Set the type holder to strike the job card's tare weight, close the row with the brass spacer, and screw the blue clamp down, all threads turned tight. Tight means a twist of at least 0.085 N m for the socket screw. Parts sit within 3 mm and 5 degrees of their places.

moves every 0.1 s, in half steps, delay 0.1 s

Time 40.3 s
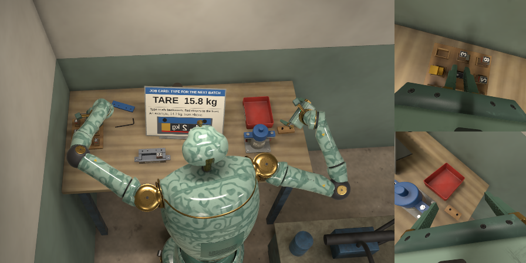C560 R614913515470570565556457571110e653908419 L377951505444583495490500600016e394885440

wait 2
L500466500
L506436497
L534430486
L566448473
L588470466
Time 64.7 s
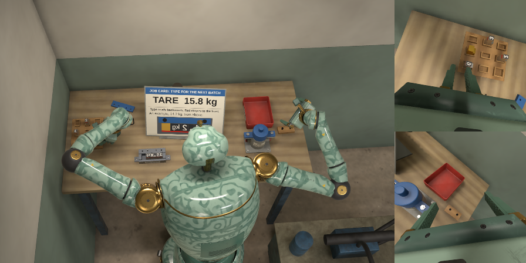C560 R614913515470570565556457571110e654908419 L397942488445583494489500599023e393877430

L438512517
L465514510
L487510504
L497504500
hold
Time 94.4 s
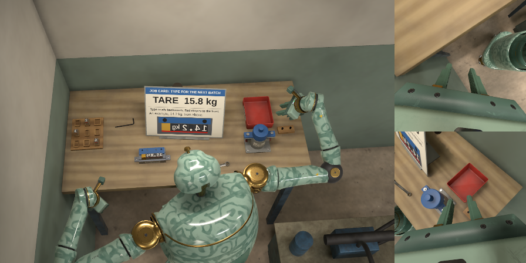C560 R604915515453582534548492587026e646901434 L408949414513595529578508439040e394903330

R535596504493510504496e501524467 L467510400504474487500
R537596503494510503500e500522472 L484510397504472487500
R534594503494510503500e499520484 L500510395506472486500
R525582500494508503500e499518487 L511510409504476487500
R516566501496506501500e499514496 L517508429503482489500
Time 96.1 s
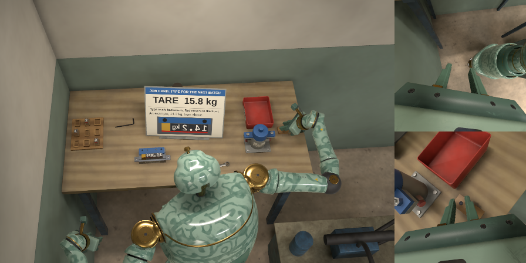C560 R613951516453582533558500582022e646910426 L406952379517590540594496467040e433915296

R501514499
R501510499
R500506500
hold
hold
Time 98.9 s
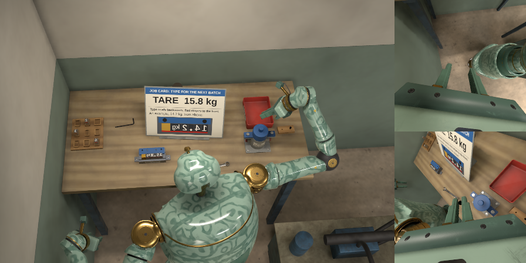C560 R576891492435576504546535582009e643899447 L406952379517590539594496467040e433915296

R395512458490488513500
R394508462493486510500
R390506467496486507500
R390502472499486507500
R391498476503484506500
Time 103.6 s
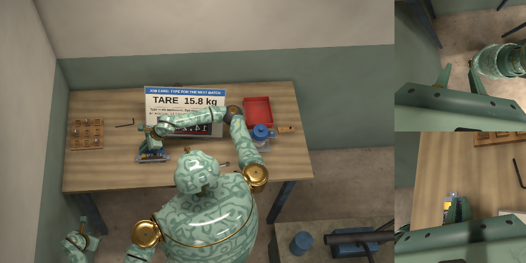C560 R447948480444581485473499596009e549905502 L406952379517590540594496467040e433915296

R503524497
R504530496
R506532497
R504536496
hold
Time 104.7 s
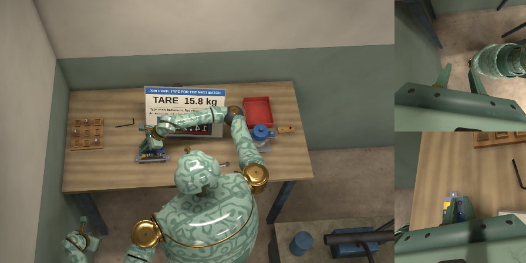C560 R447948481442580484473499596016e550906502 L406952379517590540594496467040e432915296

hold
R504516496508490491500
R504500496517478489500
R503496497528460489500
R501494499537446489500
R500492500538438490500
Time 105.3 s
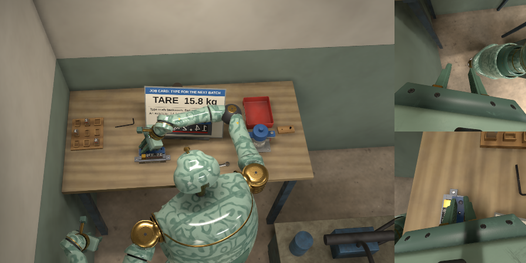C560 R447948480449585485458491590017e547902502 L406952379517590539594496467040e433915296

R500492500538436490500
R503494500535434490500
R503494500532434487500
R501494501530434487500
R500494500528432486500
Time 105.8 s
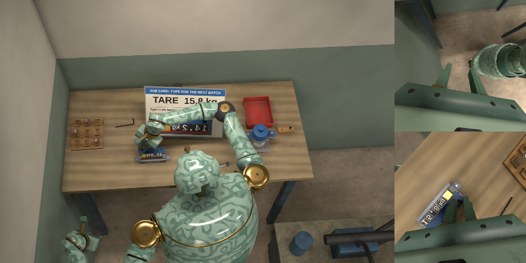C560 R448947480465593490415473545017e538891498 L406952379517590540594496467040e433915296

R501496501525430486500
R501494499523430486500
R503494500520430486500
R501494501518430484500
R501494501514430483500
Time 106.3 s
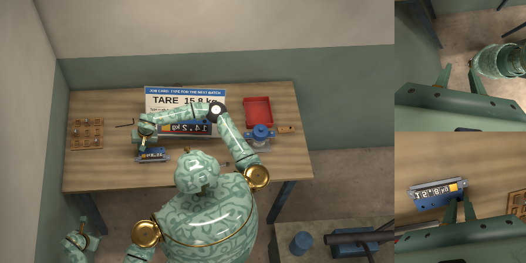C560 R448945480483598494404482479017e529884492 L406952379517590540594496467040e433915296

R501494499511430483500
R500494500508438486500
R501498501507450487500
R501504501504470493500
R501508499
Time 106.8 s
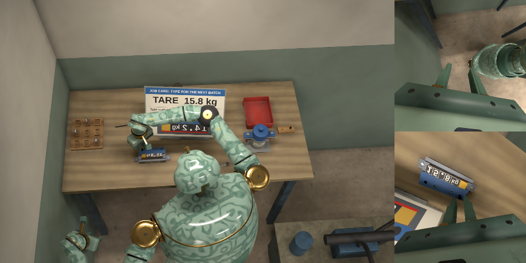C560 R448944481499600499432499426017e520880484 L406952379517590540594496467040e432915296

hold
R500502500500500500500
R500500500
hold
hold
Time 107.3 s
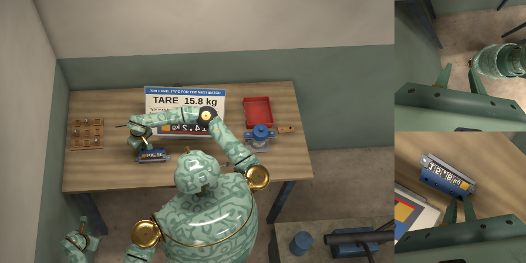C560 R448945481500600499434499425017e520880484 L406952379517590540594496467040e433915296

R501506499
R501514499
R501518499
R501514499
R501508499
hold
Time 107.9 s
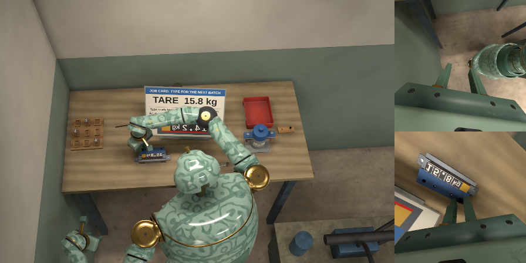C560 R448948480500600499434499425017e520882485 L406952379517590540594496467040e433915296

hold
hold
R500500500500516500483
R500500500500536500500
R501500499499566499500
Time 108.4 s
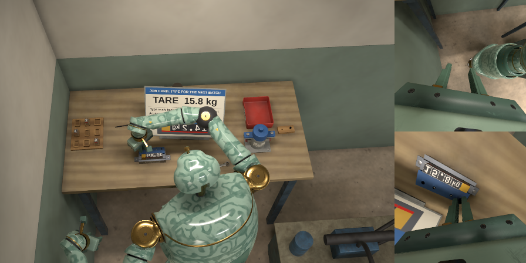C560 R448949480500600499425499434008e520882485 L406952379517590540594496467040e433915296

R501500499499592499500
R501500499501606499500
R501500499501608499500
R501500499500608500500
R501500499500608500500
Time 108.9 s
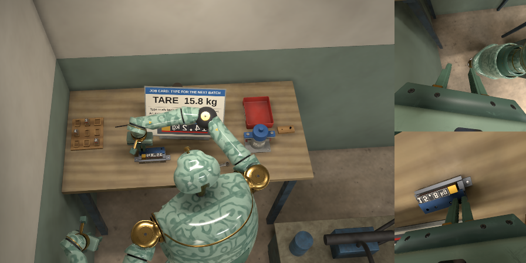C560 R448949480500600500401501511008e519883485 L406952379517590540594496467040e433915296

R501500499500608500500
R501500499500608500500
R501500499500608500500
R501500499500608500500
R501500499500608500500
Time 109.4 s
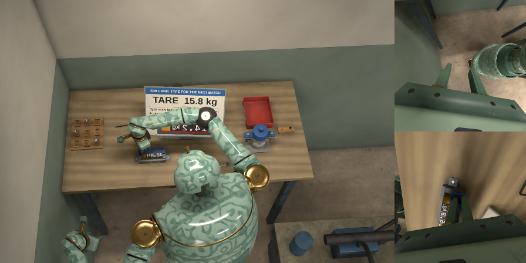C560 R448949480500600500455500589008e520884485 L406952380517590540594496467040e432915296

R501500499500608500500
R501500499499608499500
R501500499499606499500
R501500499500608500500
R501500499500608500500
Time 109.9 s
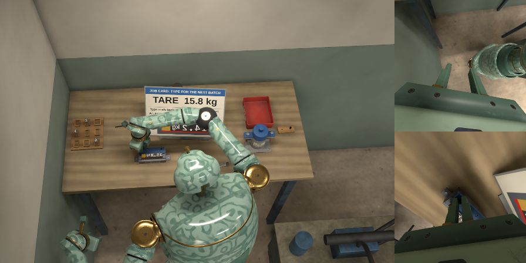C560 R448949480500600499550501587008e520885486 L406952380517590540594496467040e432915296

R501500499500610500500e501512504
R501500499500610500500
R501500499499608499500
R501500499499606499500
R501500499500608500500
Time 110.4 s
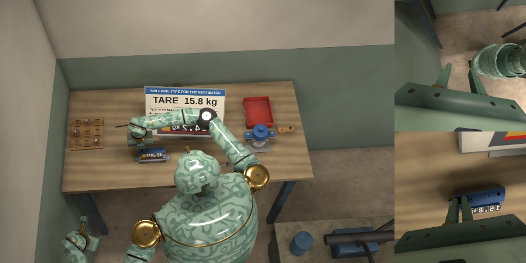C560 R448949481500600499600500504008e520887486 L406952379517590540594496467040e433915296

R501500499500608500500
R501500499499608499500
R501500499499608499500
R501500499499608499500
R501500499500608500500
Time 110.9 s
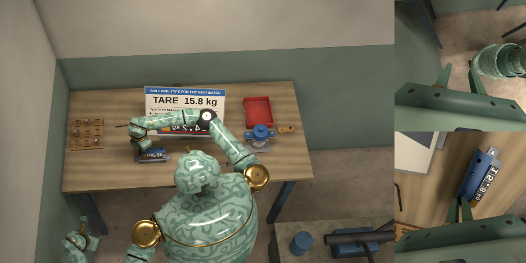C560 R448949481500600499549499413008e520890487 L406952379517590540594496467040e432915296

R501500499500606500500
R501500499499600499500e499518501
R501500499499564499500
R501500499500524500500
hold
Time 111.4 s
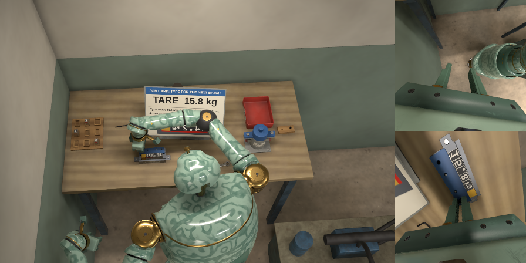C560 R448949481500600499483499401008e520893487 L406952379517590540594496467040e432915296

hold
R501500499500484500510
R501500499500464500507
R501500499500432500500
R500498500500406500500
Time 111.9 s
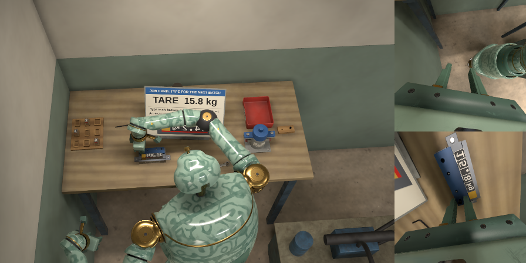C560 R448949480500600499502499400015e520892488 L406952379517590540594496467040e432915296

R500498500500392500500
R500498500500390500500
R500498500500390500500
R500500500499388501500
R501500499499388501500
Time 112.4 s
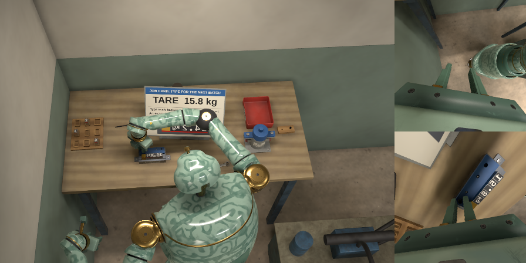C560 R448949480501600499585499447015e520889487 L406952379517590540594496467040e432915296

R501498501501390501500
R500498500501388501500
R501500499500390500500
R501498499500390500500
R500498500500390500500
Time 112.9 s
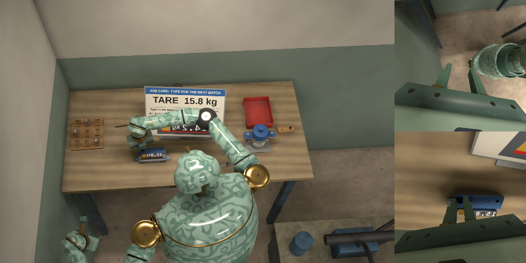C560 R448949480501600499590500544015e520887486 L406952379517590540594496467040e432915296

R500498500499388501500
R500498500499388501500
R501498501501388501500
R501500499501390501500
R501500499500390500500
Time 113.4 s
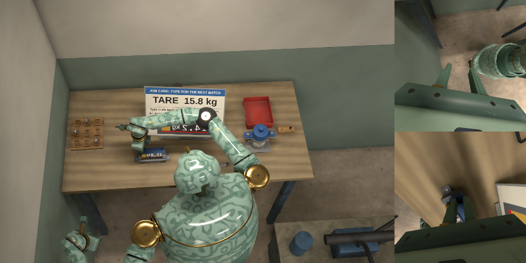C560 R448949480500600500508500600015e520885485 L406952379517590540594496467040e432915296

R500498500500390500500
R500498500500390500500
R501500499500388500500
R501500499500390500500
R500498500499390501500
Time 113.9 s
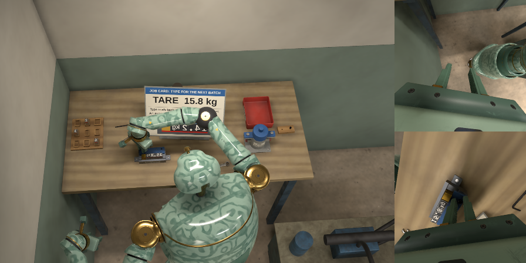C560 R448949480500600500414500551015e520883485 L406952379517590540594496467040e432915296

R500498500499388501500
R501498501500388500500
R501498499500388500500
R501498499500388500500
R501500499500388500500
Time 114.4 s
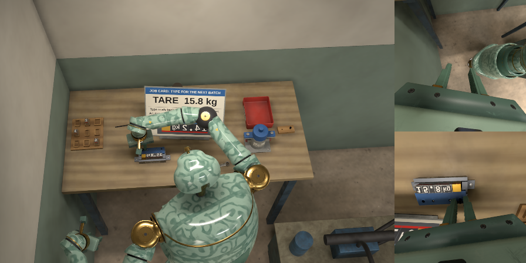C560 R448949480500600499407500463015e520882485 L406952379517590540594496467040e432915296

R500502500500396500500
R500506500500434500500
R501510499
R501508499
hold
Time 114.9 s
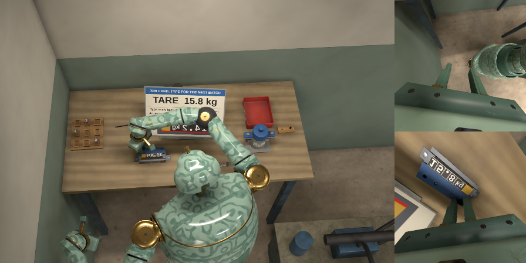C560 R448950480500600499445500416015e519882484 L406952379517590540594496467040e432915296

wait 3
R500500500
R500496500
R500494500
R501498499500502500484
R501498499500516500500
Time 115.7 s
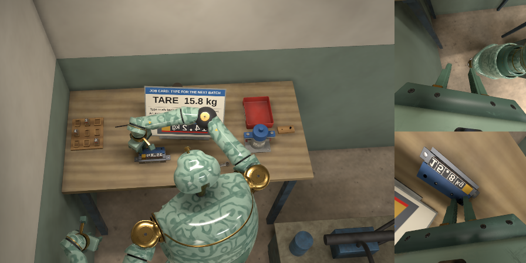C560 R448949480501600499445500417013e519882484 L406952379517590540594496467040e432915296

R500500500500536500500
R500500500500566500500
R500500500500594500500
R500500500500606500500
R500500500500608500500
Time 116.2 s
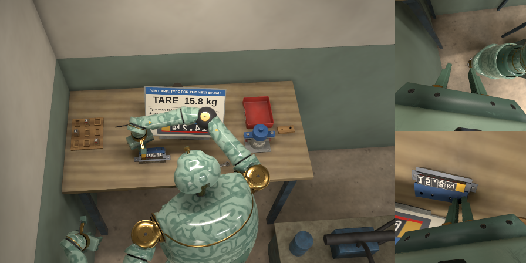C560 R448949480500600499409500459009e519882484 L406952379517590540594496467040e432915296

R500500500500610500500
R500500500500610500500
R500500500501608499500e500510503
R500500500500610497500
R500500500500610500500
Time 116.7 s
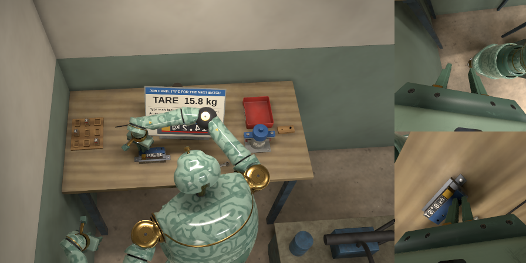C560 R448950481501600499416501554009e519883485 L406952379517590540594496467040e432915296

R500500500500610500500
R500500500500610500500
R500500500500610500500
R500500500500608500500
R500500500501610499500
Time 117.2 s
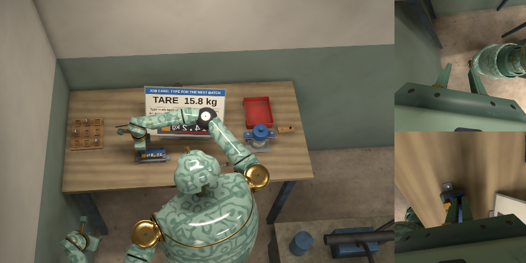C560 R448950480500600499512501599009e520885486 L406952379517590540594496467040e433915296

R500500500501610499500
R500500500500610500500
R500500500500610500500
R500500500501610499500
R500500500501608499500
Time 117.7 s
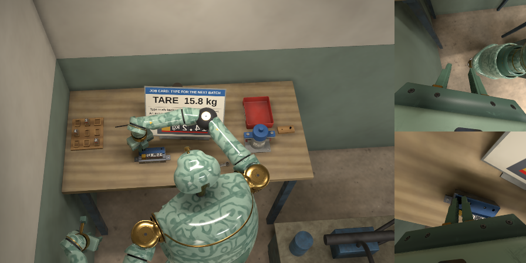C560 R448950480500600499591500542009e520887486 L406952379517590540594496467040e433915296

R500500500500608500500
R500500500500610500500
R501500499500610500500
R501500499500610500500
R501500499499610499500
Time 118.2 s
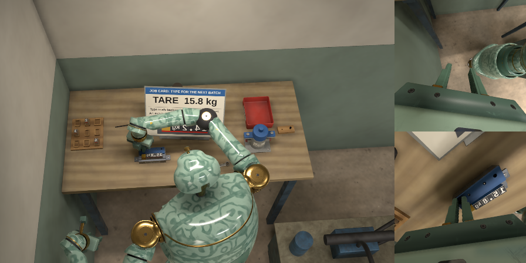C560 R448950481500600499589500455009e520888487 L406952379517590540594496467040e433915296

R500500500499608499500
R500500500500608500500e497516503
R500500500501610499500
R500500500500602500500
R500500500500566500500
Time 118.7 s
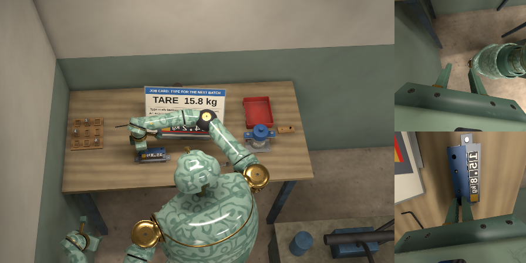C560 R448950481501600499510499400009e520891487 L406952379517590540594496467040e433915296

hold
hold
hold
R500500500500484500510
R500500500500464500507
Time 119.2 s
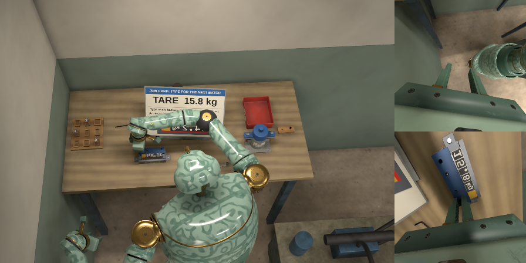C560 R448950481500600499492499400009e520892487 L406952379517590540594496467040e433915296

R500500500500434500500
R501498499499406501500
R501498499499394501500
R500498500500390500500
R501498499500390500500
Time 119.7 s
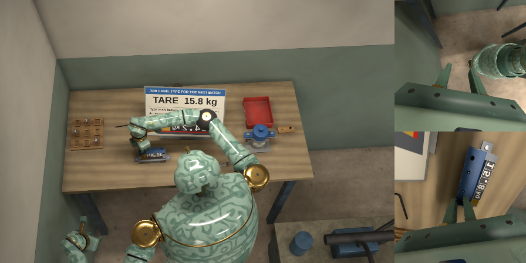C560 R448950481500600499561499421016e520890487 L406952379517590540594496467040e432915296

R501498499499390501500
R500498500500390503500
R500498500501390501500
R500500500500390500500
R500498500499390501500
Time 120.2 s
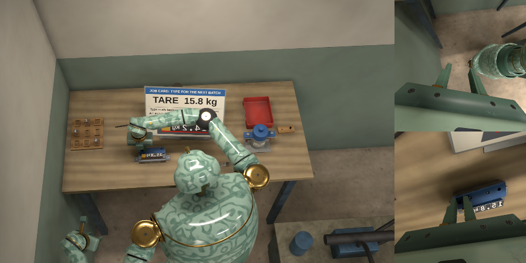C560 R448950480501600499599500511016e520887486 L406952379517590540594496467040e433915296

R501498501499392501500
R503498500501392501500
R501500499501390501500
R501500499500390500500
R500498500499390501500
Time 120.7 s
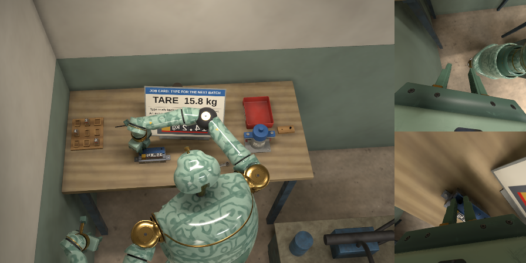C560 R448950480500600499544500590016e520885486 L406952379517590540594496467040e433915296

R500498500499392501500
R500498500500392500500
R500498500500390500500
R501500499499390501500
R501500499499390501500
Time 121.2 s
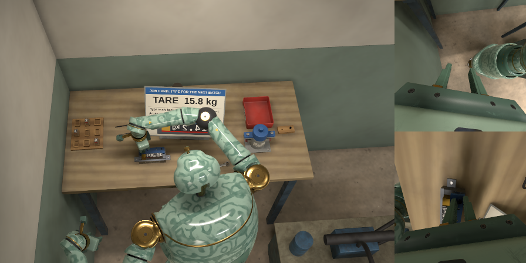C560 R448949481501600499448501585016e519884485 L406952379517590540594496467040e433915296

R501498499500390500500
R500498500501390501500
R500498500499392501500
R500498500499392501500
R501500499500390500500
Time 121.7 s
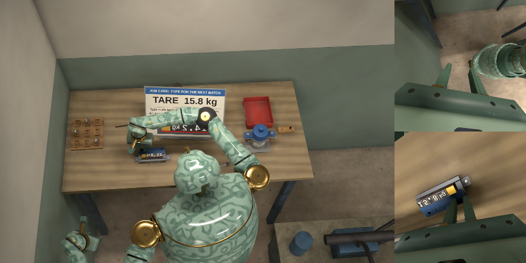C560 R448949481500600499400500502016e519883485 L406952379517590540594496467040e433915296

R501500499500390500500
R501498499500390500500
R500498500500398500500
R500500500500434500500
hold
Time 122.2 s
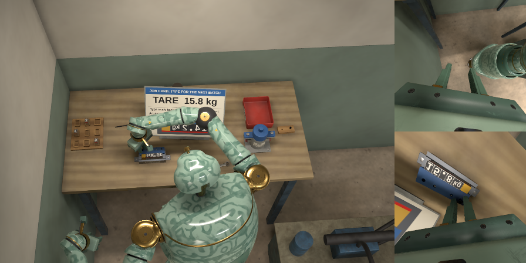C560 R448949480501600499444500417016e519882484 L406952379517590540594496467040e433915296

hold
hold
R501498499500516500484
R501498499500536500500
R500498500500566500500
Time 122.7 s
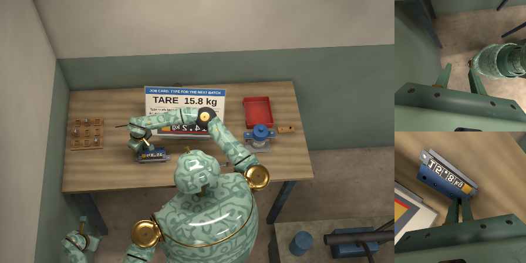C560 R448950480501600499438500421009e519882484 L406952379517590540594496467040e433915296

R500498500500594500500
R500498500500610500500
R500498500500610500500
R500498500501612499500
R500498500501612499500
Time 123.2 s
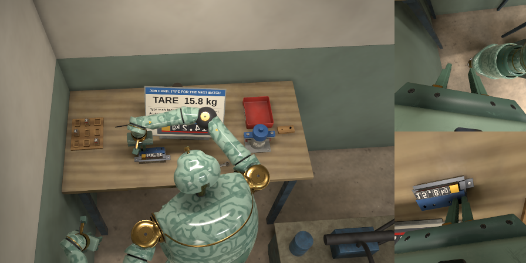C560 R448950481500600499400500498009e519883484 L406952379517590540594496467040e433915296

R500498500500610500500
R500498500500610500500e503510506
R500498500501610499500
R500498500501612499500
R500498500500612500500
